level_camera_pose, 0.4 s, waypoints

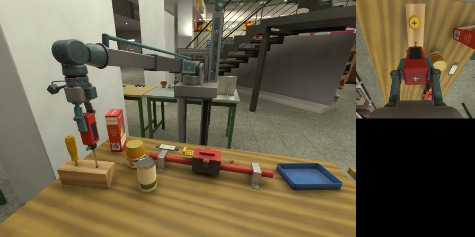R -309 239 519, 1 100 -2, 10 2 99, 41. Base. Camera 485, 0 39 92, 100 0 0
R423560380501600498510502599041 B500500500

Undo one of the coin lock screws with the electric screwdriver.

R447543385501600498511501599032
